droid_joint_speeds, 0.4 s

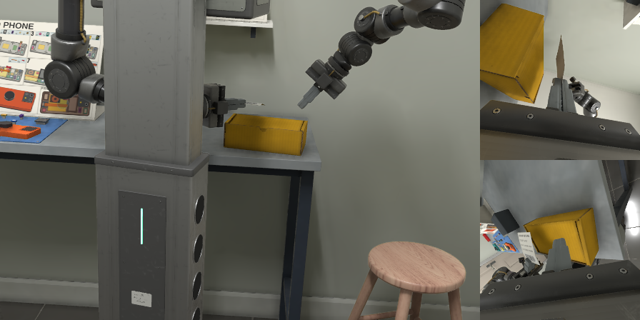R joints 54 55 -82 104 -49 6 -48, 425 -231 126, -3 61 -79, -5 -79 -61, 0. L joints 9 14 -96 96 58 -4 -77, 340 -70 127, 80 -60 -4, 5 0 100, 0. Torso joints 885. Base. Camera -1236 -452 495, 92 22 -31, 25 -97 5

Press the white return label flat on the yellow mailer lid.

[0.00, -0.01, 0.00, 0.00, 0.00, 0.00, 0.00, 1.00, -0.02, -0.35, 0.07, -0.43, -0.11, 0.06, 0.07, 1.00, 0.000, 0.000, 0.000, 0.000]
